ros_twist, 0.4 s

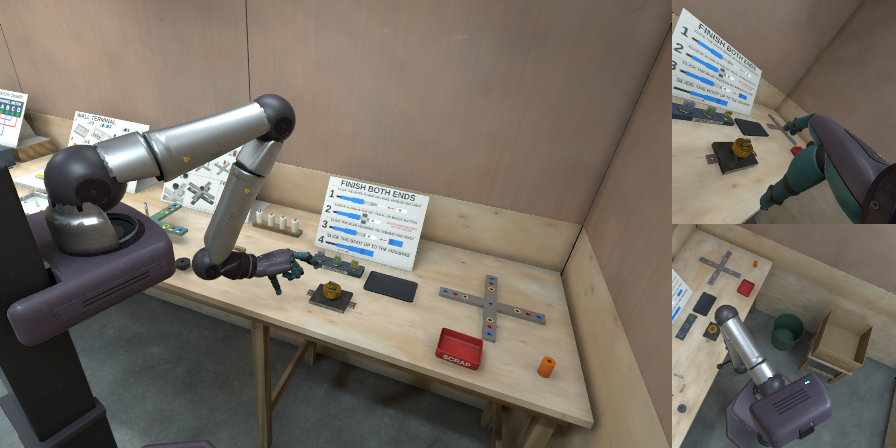R 441 -125 147, 50 -28 -82, 72 -40 57, 96, tips 15 -12 123, 23 106 124, 6 106 125, -10 40 67, -22 39 60. Base. Camera -174 -673 786, 71 50 -50, 61 -79 7

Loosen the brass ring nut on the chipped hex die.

twist: {linear: {x: 0.000, y: -0.001, z: 0.000}, angular: {x: 0.00, y: 0.00, z: 0.00}}
gripper: {position: 0.096}
thumb: {thumb_x: 0.000, thumb_y: 0.000, thumb_z: 0.000}
index: {index_x: 0.000, index_y: 0.000, index_z: 0.000}
middle: {middle_x: 0.000, middle_y: 0.000, middle_z: 0.000}
ring: {ring_x: 0.000, ring_y: 0.000, ring_z: 0.000}
little: {little_x: 0.000, little_y: 0.000, little_z: 0.000}
cmd_vel: {linear: {x: 0.108, y: -0.233}, angular: {z: 0.333}}
